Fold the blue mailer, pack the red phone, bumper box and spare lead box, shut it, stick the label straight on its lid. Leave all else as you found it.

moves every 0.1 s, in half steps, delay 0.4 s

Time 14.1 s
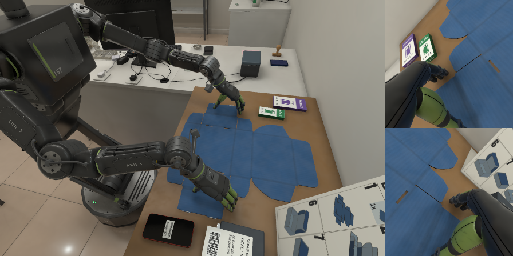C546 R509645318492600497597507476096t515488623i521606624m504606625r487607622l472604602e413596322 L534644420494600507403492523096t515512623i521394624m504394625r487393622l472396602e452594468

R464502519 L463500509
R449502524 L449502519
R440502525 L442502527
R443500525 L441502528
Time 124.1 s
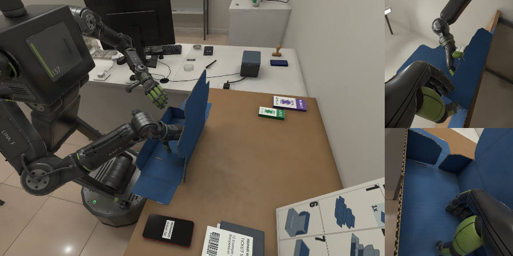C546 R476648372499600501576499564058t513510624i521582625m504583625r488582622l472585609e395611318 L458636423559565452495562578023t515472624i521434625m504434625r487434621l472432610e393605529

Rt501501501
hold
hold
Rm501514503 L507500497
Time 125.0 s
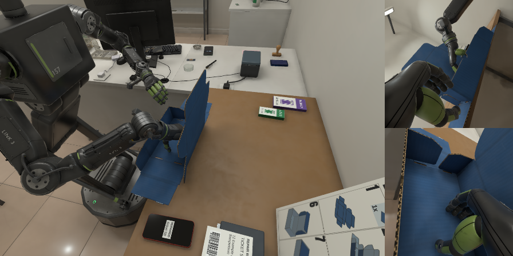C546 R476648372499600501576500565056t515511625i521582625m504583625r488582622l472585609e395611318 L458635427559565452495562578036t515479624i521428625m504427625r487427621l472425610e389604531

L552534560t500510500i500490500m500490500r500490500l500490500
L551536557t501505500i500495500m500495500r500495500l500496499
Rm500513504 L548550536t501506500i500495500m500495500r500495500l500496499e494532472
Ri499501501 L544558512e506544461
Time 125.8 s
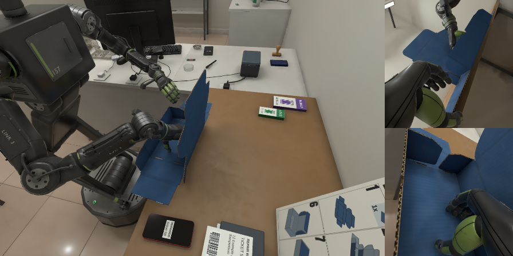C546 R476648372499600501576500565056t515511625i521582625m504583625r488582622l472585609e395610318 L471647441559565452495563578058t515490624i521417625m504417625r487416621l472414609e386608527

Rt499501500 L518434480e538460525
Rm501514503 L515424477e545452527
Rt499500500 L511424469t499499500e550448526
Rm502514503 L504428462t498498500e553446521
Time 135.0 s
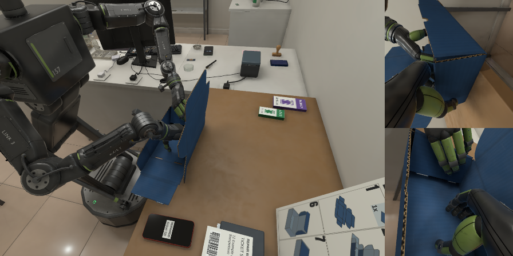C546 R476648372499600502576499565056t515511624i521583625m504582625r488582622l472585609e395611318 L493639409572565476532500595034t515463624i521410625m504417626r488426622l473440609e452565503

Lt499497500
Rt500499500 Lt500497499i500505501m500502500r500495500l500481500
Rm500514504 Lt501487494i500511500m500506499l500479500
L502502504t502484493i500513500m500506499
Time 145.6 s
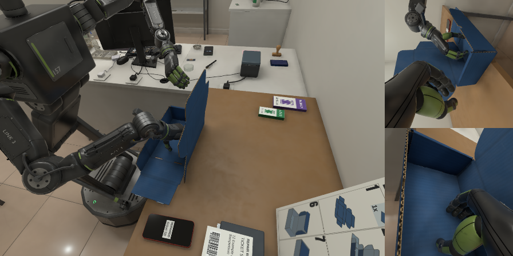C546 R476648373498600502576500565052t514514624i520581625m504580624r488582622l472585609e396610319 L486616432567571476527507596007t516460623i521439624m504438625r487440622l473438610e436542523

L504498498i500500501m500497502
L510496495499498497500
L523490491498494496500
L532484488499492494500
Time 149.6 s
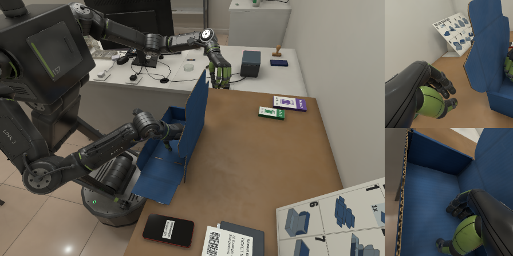C546 R477648373498600502576500565052t514513624i520581625m504580624r488582622l472585609e396611319 L520614424490586451449538577005t515463624i521443625m504443625r487442622l472441610e446596491

L498498499
L497496498
L498498499
hold
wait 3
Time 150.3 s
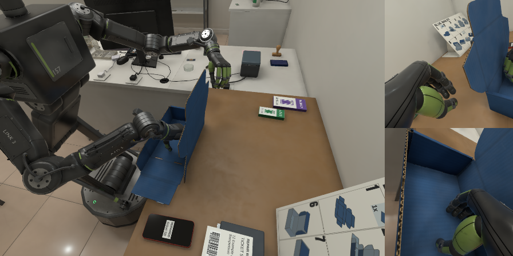C546 R477648373498600502576500565052t514513624i520581625m504580624r488582622l472585609e396611319 L519613424490586451449538577005t515463624i521443625m504443625r487442622l472441610e446597492

L497500493
L495500471
L492500447
L478496450
L459498471500498500500
L446500495500490500500
L436500510500480500500
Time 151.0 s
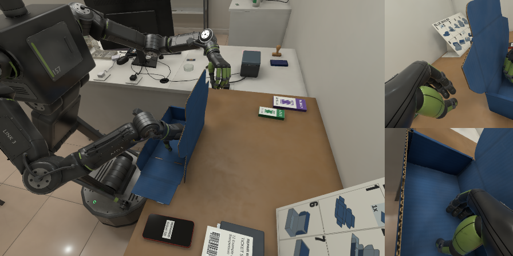C546 R477648373498600502576500565052t514513624i520581625m504580624r488582622l472585609e396611319 L519614422490586451449538577005t515463624i521443625m504443625r487442622l472441610e446597491

L431502507500470500500
L431504496500466500500t502500500
L437502483500464500500t503501500
L448498473500464500500t504502501
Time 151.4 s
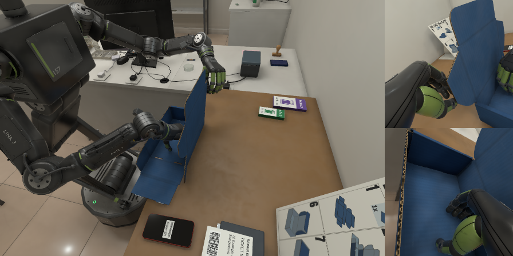C546 R477648373498600503576500565052t515513624i520581625m504580624r488582622l472585609e396611319 L513613415491586451448538576005t514463624i521443625m504443625r487442622l472441610e442601494

L461496465500462500500
L471494457500462500500t500500501i500501500
L482492450500462500500t499499500
L493492445503462499500
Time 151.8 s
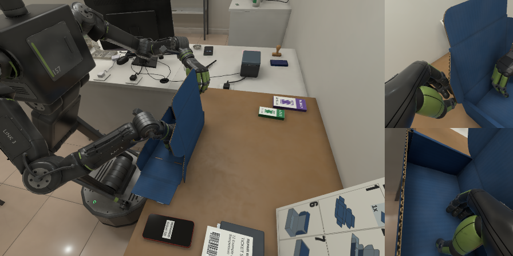C546 R476648373498600502576500565052t514513624i520581625m504580624r488582622l473584609e396611319 L498614415505587450430538560004t514462624i521443625m504443625r487442622l472441610e430607505

L505492441503460499500i501501500
L517494442503462499500i501500501
L520496451502470501500
L524500463502480501500
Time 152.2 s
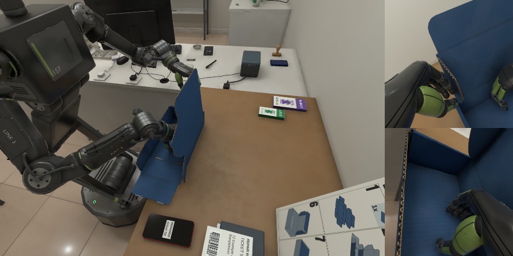C546 R476648373498600502576500565052t514513624i520581625m504580624r488582622l473584609e396611319 L492614409517587453418539541006t516464625i521443625m504443625r487442622l472441610e425616496

L526502472501484498500i500498501
L525504476501486498500e516492468
L524504478500486500500i500497501e526482481
L525504480500486500500i500496501e529478485
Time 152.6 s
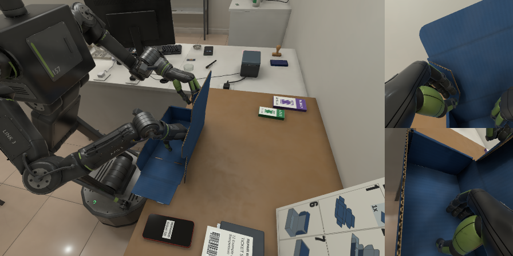C546 R476648373498600502576500565052t514514624i520581625m504581624r488582622l473585609e396611319 L494612397531587461409539514004t515463625i521445625m504443625r487442622l472441610e426622476

L515502488e518486490
Li500497500
hold
hold
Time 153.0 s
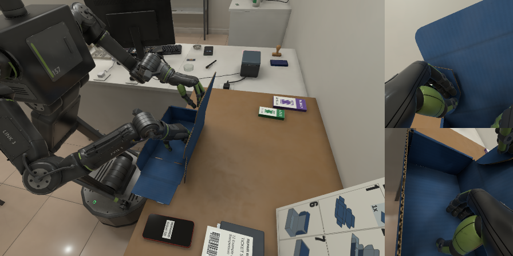C546 R476648373498600502576500565052t514514624i520582625m504581624r488582622l473585609e396611319 L499613392535587465408539506003t515463625i521445625m504443625r487442622l472441610e429620468

L503500499m500498501
hold
hold
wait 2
Lm500498501
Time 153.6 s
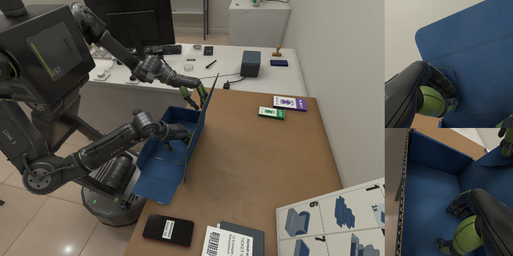C546 R476648373498600502576500565052t514514624i520582625m504581624r488582622l473585609e396611319 L501613390537587466408539501004t515463625i521443625m504444625r487442622l472441610e431618467

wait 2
Lm500498501
L499500502i500499500
L483498515500510500500
L466498533500520500500m500498501
L463498545501524503500
L468498546501526503500m500501500
L476500551499528502500i500500501m500501499
L480502552499528502500m500501499
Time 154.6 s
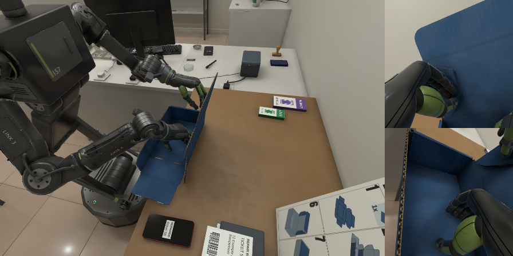C546 R476648373498600503576500565052t515514624i520582625m504581624r488582622l473585609e396611319 L500613391536587465408540504005t515463625i521442625m504443626r487442622l472441610e431619470

L470502538499526502500i500501500e487478578
L455504518499522502500e483484558
L447508508500520500500
R488532497i501501500r500501500 L448512502502518501500t500501500l500499500
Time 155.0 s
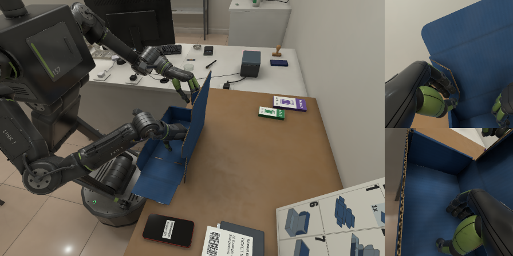C546 R476648373498600502576500565052t515514624i520582625m504581624r488582622l473585609e396611319 L492612401528587459410539521005t515463625i521442626m504442626r487442622l472441610e428618487

R488516497t501497500i501502500m500503501r500502500l500501501 L467516492511516505500
R488496497495502508500t501500500i501500500m500501501r500498500l500498500 L488518482521514509500t500502500i500499500m500499500r500499500l500498500
R491484496495514504500t500500501i501497501m500498502 L496518476525514509500
R493478496497528498500t500505501i500494501m500495501r500495500l500496500 L494518477526512508500t500502500i500498500m500498500r500498500
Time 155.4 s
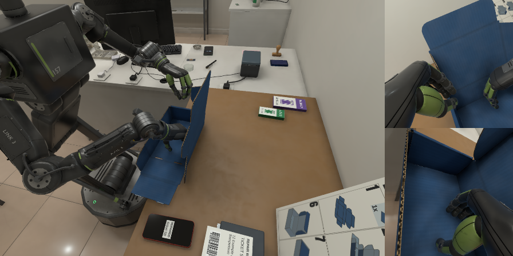C546 R476648373498600502576500565052t514514624i520581625m504581624r488582622l473585609e396611319 L482613407520587454415539537005t515463625i521443626m504443625r487442622l472441610e424615501

R494474498498536496500t500505500i500495500m500495500r500495500l500494500 L490518479526512508500
R494474498499538494500t500510500i500490500m500489500r500489500l500488500 L492518480526514508500t500505500i500495500m500495500r500495500l500496500
R497476498499536494500t500503499i500497499m500498499r500494500l500494500 L499520480521518504500t500504500
R497478498496536495500t501513498i500492499m500496499r500495500l500496500 L504524479515524503500t500504500i500495500m500496500r500495500l501495500
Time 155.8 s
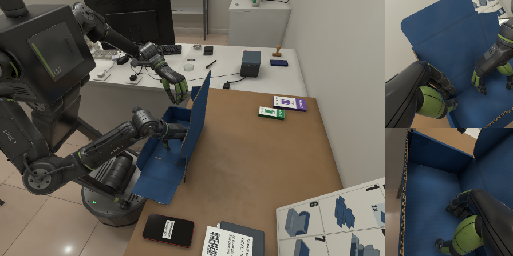C546 R475647372495600500579504562054t515513624i521582625m504582625r488581622l473583609e395610318 L478618404511593464418529550007t515465625i521442626m504442625r487442622l472439610e428612499

R498478499497536493500t500508500i500490500m500490500r500494500l500495500 L506528480513526502500t500506500i500494500m500495500r500495500l501494500
R496476495499536494500t500509500i500490500r500488500l500489500 L508528481512528500500r500496500
R491462477507534497500t499508501i500490500m500488500r500492500l500489500 L509526479510528499500t500508500i500493500m500492500r500493500l500493500
R487450458513532499500t499508500i500495500m500494499r500494499l500495500 L508528481510528499500t500504500i500496500m500495500r500496500l500496500
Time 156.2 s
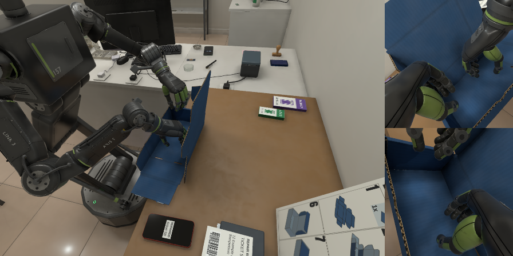C546 R475641371499600500593501538037t515521624i521573625m504573626r488572622l473573609e393613319 L477623400503598481424514563016t515469625i521438626m504438625r487437622l472436610e436609492

R486448441517530499500t500502500i500496500m500494499r500496499l500496500 L508532481510528499500t500508500i500492500m500492500r500492500l500492499
R486454431522528500500t500502499i500499500m500499500 L508538484509528501500t500504500i500496500m500496500r500496500l500496499
R487470422524526499500t501509497i500495498m500497499r500498500 L509544489506528502500t500509500i500491500m500491500r500491500l500492500
R490488420527524496500t500502500i500498500m500499500 L510548495506526502500t500504500i500497500m500496500r500496500l500496500
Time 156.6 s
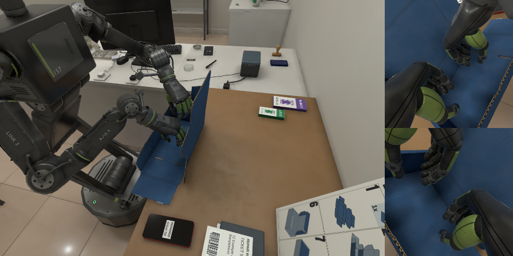C546 R474635369503600501599497511016t515531624i521562625m504563626r487562622l473563609e392615321 L479630396499600491439507579028t515475625i521431626m504432625r487431622l473429610e440607487

R498498415527522491500t501504499i500497500 L507546497506520502500t500506500i500494500m500494500r500494500l500495500
R504500410528518490500t501511496i499494498m501497499 L504542498502510501500t500504500l500496500
R511502409529514488500t500501500i500499500m500499500 L500540500l500497500
R514504416529512488500t500505499i500497499m500498500 L499536502
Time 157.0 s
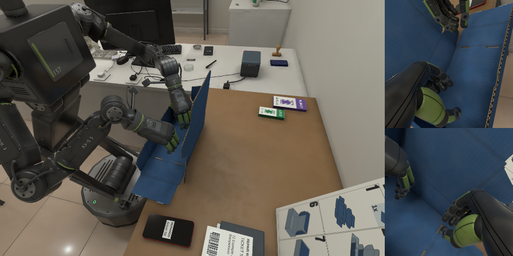C546 R472626355505599516599497488005t515538623i521557625m504558625r487558621l473560609e386614315 L481638393497600498457500590044t515482625i521423626m504423625r487423622l473421609e442605483

R509504446518508490500t500496502i500501501m500501501 L496532507502500501500i500499500
Rt500494502i500502501m500501501 Lm500496501
Li500497500m500495501
Lm500494502
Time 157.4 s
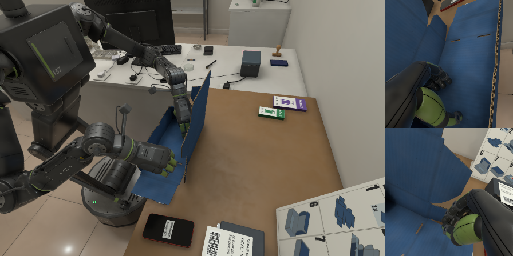C546 R473626336515592536596494474000t516543622i521554624m504555624r487558621l473559609e374613309 L483647392496600500466499594054t515488625i521419626m504420624r487418622l473415609e442606480

Ri500501500
Li500496500m500493502
R503500502 Lm500492502
R505502503
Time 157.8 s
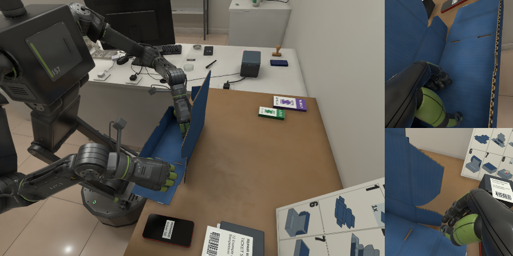C546 R474626329520588543595493470003t515538624i521556625m504556625r487558621l473559609e371613308 L483647391497600499466500594053t515489624i521420625m504421624r487417622l473415609e442606480

R505502503 Li500495501m500491503
R503500502
Lm500490503
hold
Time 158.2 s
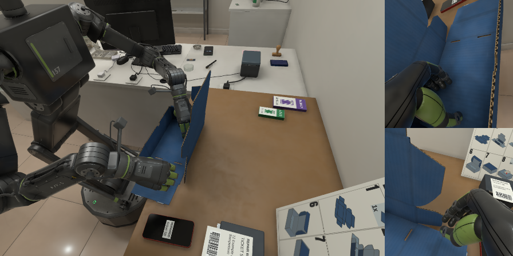C546 R475627330520588543595493470005t515537624i521557625m504556625r487558621l473559609e371613308 L483647391497600499466500594053t515489624i521419625m504421624r487417622l473415609e442606480

R515504495503500499500 Lm500489503
R553518485510500495500 Li499495500
R581532479518500490500 Lt500502500m500488503
R581540486518498488500 Li500495500
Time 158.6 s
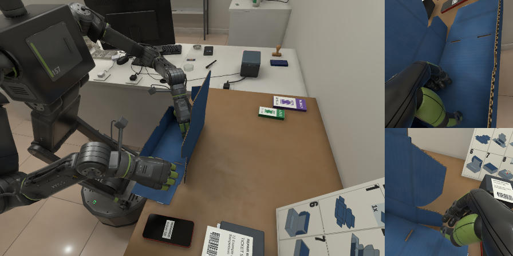C546 R475627330520588543595493470005t515537624i521557625m504556625r487558621l473559609e371614308 L483647392497600499466500594053t515488624i521419626m504420625r487417622l473415609e442607480

R562544500512498489500 Lm500487503
R538548518508500491500
R514544530504502491500 L496530507i500498500m500485503
R479528532501500491500 Li500499500
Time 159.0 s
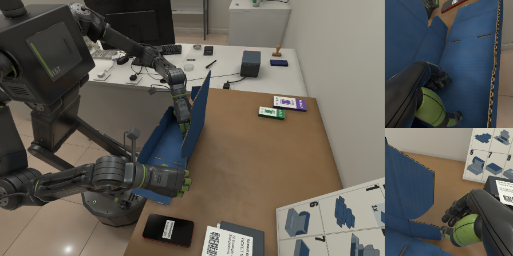C546 R487631327524583551595491470005t515537624i521557625m504556625r487558621l473559609e378614311 L483647392498600499466500594055t515488624i520416626m504420625r487417622l473415609e442607481

R452510526497500491500 Li500501500m500484503
R439502520492502487500
R441500524488502485500 Li500502500m500483503
R449500531485502483500 Lm499482503
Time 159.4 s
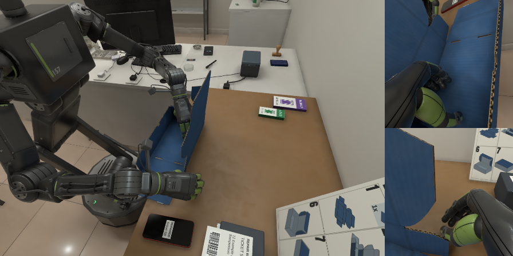C546 R493640332530578555594486470005t515537624i521557625m504556625r487558621l473559609e382617317 L483647392498600499466501594056t515489624i521415626m504420625r487417622l473415609e442607481

R456498541480504482500 Li500503500m499482502
R464498551479504484500t499499501 Lm499481502
R476500558480504487500 Lt500502500i500503500m499480502
R490502563481506490500
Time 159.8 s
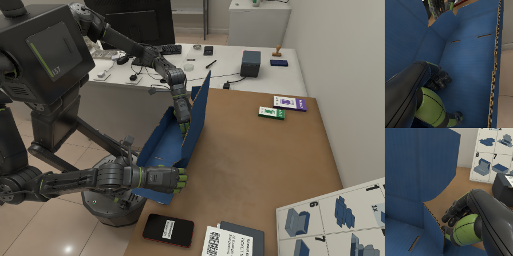C546 R481641337538578549592474470005t515537624i521557625m504556625r487558621l473559609e367622318 L483647392498600499466501594056t515489624i521415626m504420625r487417622l473415609e442607481

R503500562482508491500t501499500 Li500504499
R517500559486506493500 Lm500481502
R527502554489504495500e524514551 Li500503500
R534502539495502497500e528504519 Li500499501m500482503
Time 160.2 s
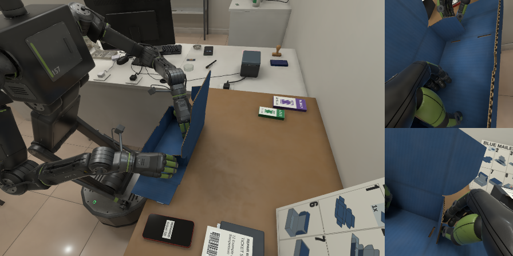C546 R474640347549580535587459472006t514537625i521558626m504556625r487558621l473559609e356629328 L483647392498600499466501594056t515488624i521415626m504418625r487417622l473415609e442607481

R536502529498500496500e532498499 Lt500504501
R533502515e530496491
R527502506m500501500 Li500498500
R516500501 Lt499505500
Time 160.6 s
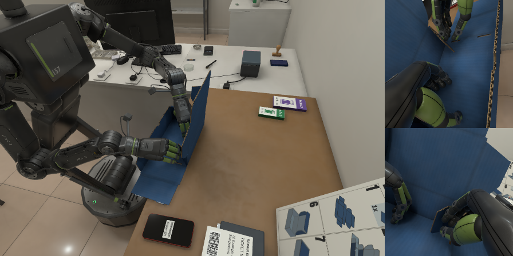C546 R477640359555580525583451473005t515536625i521556625m504556625r487558621l473559609e358634344 L483647392498600498466501594054t515487624i521419625m504417625r487417622l473415609e442607481

R507500500 Lm500483503
Rm500502501
Lt499505500
Rm500503501
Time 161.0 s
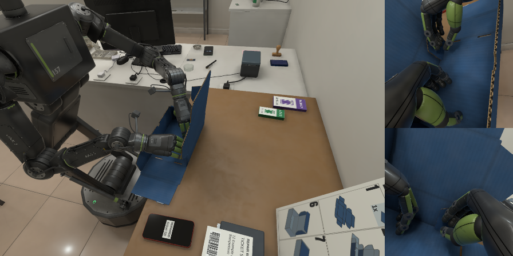C546 R483640363556579525582450473005t515536625i521557625m504556625r487558621l473559609e364633344 L483647392498600499466501594055t515488625i521418626m504417625r487417622l473415609e442607481

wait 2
Rm500503501
hold
R506500499 Lt499506500
Rm500504501
hold
Lt499505499m499483502
hold
Rm500505502
Lt500499500i500501500m500493502
Lt500492501i500503500m500500501
Rm499505502 Lt501488500i500505499m500503500
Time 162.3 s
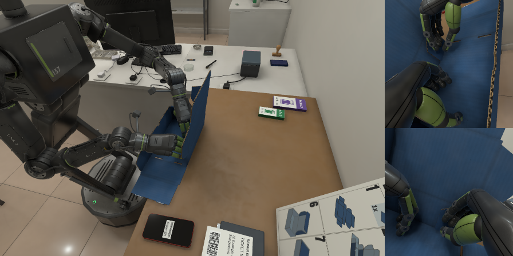C546 R484640363556579525582450473005t515536625i521557625m504556624r487558621l473559609e364633344 L483647392498600498466501594058t515490624i521417626m504417625r487417622l473415609e441607481

Li500505500
Rm499506502
L496530507
Rm500506502 Lt500493500i500502500
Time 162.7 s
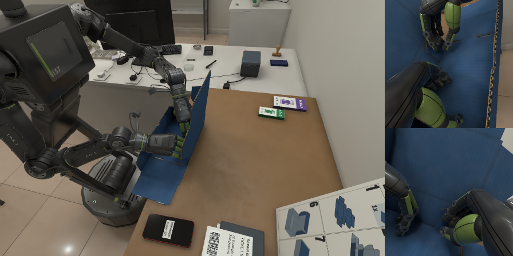C546 R484640363556579525582450473005t515536625i521557625m504556625r487558621l473559609e364633344 L483647392498600498466501594060t515492624i521418626m504417625r487417622l473415609e441607481

R502502497 Lt500495500i500501500
Lt500496500i500500501m500501501
Rm500506502 Lt500497500i500499500m500500501
Lt500498500
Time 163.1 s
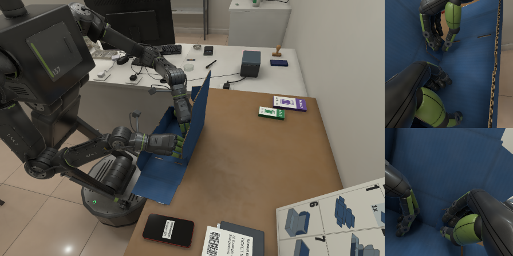C546 R484640363556579525582450473006t515536625i521557625m504556625r487558621l473559609e364634344 L483647391497600498466501594054t515488624i521420625m504418624r487417622l473415609e442607480

hold
Lt500499500
R501500498
R487500491
R467502478501500503500m499505502
R458502463503498507500m499502501
R461500453506498509500m499500500
R471500445511496509500m500496499
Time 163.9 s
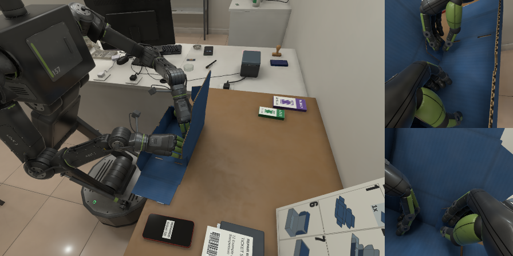C546 R483640363556579525582450473007t515536625i521557625m504559626r487558621l473559609e364634344 L483647391497600499466500594054t515489624i521420625m504418624r487417622l473415609e442607480

R476500441513494509500m501495498
R474486452510498518500 Lt500499500
R466468471502504530500
R456456490497504534500
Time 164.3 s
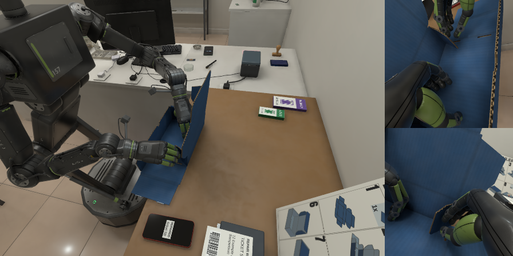C546 R474640354552581528585455472008t515536625i521557625m503562627r487558621l473559609e357632336 L483647391497600499466500594054t515489624i521420625m504418624r487417622l473415609e442607480

R446456498495504533500
R433458504495504530500
R417460513494502527500
R409476526495500518500
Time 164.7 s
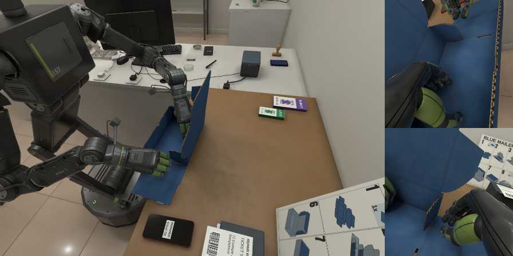C546 R467636345539587532591470471006t515536625i521557625m504557625r487558621l473559609e355626322 L483647391497600499466500594054t515489624i521420625m504419624r487417622l473415609e442607480

R408500538496500509500
R436510532
R473506516
hold
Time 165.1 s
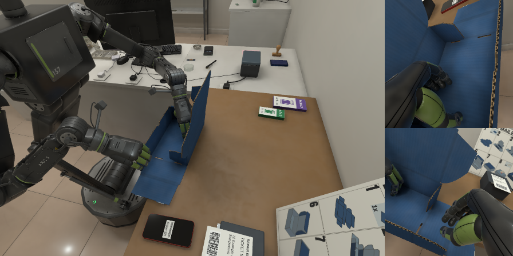C546 R450628347521594527594488469006t515536625i521557625m504557625r487558621l473559609e355622316 L483647391497600498466501594054t515489624i521420625m504419624r487417622l473415609e442607480

hold
hold
hold
R503500499
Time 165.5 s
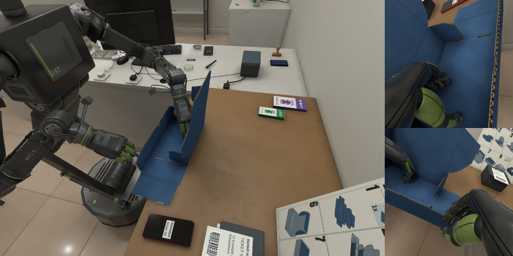C546 R438629352519595526595490469006t515536625i521557625m504557625r487558621l473559609e345622317 L483647391497600498466501594054t515489624i521420625m504418624r487417622l473415609e442607480

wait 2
R501528503
R501554506
R509552504
R527536496
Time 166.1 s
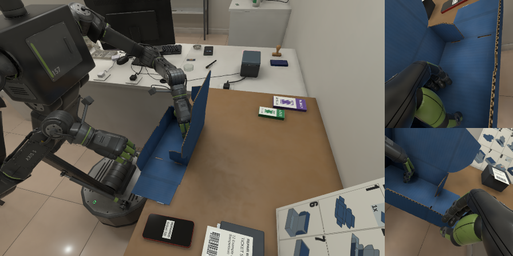C546 R438629352518595526595490470006t515536625i521557625m504557625r487558621l473559609e345622317 L483647391497600498466501594054t515489624i521420625m504419624r487417622l473415609e442607480

R544520484
R559506476
R565500485
R565498502
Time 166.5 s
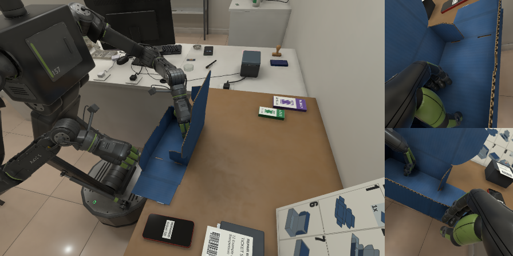C546 R440638352518595526595490470006t515536625i521557625m504557625r487558621l473559609e341623320 L483647391497600498466501594054t515489624i521420625m504418624r487417622l473415609e442607480

R561498523
R554500538
R543500552501500503500
R528498559501500506500
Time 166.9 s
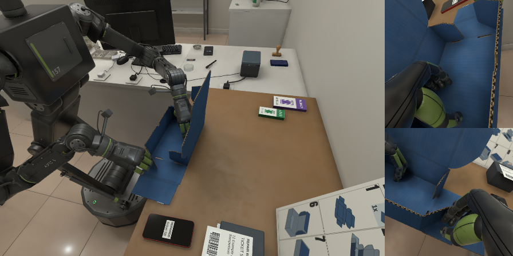C546 R452640349518595527595490470005t515536625i521556625m504557625r487558621l473559609e351624320 L483647391497600498466501594054t515489624i521420625m504419624r487417622l473415609e442607480

R518498560505500510500i501502500
R513500554506500516500t501501500i500501500
R500500543505500515500
R492500531502500511500i500499500
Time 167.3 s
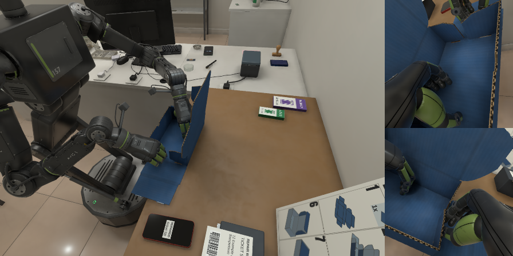C546 R462640358517595527595492470006t515536625i521556625m504557625r487558621l473559609e364627326 L483647391497600498466501594054t515489624i521420625m504419624r487417622l473415609e442607480

R492500516t501499500i500499500
R497498505502500501500
hold
hold
